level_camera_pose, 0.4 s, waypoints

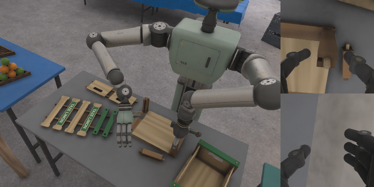R -16 817 523, 9 66 -75, -15 -73 -66, 53, tips 0 -36 144, 23 35 146, 0 35 146, -23 35 146. L 245 897 587, 0 100 0, -47 0 -88, 53, tips 0 36 145, 23 -95 136, 0 -35 146, -23 -100 131. Base. Camera 1827, 4 69 72, 100 -6 0
R496704381509566425485427434053t500500500i500500500m500500500r500500500 L561724397500600500453500412053t500500500i500500500m500500500r500500500 B500500500

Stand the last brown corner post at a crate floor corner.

R496704381509566425485427433053m500501500 L561711397500600500453500412054t500501500i500496497r500498498 B500499500
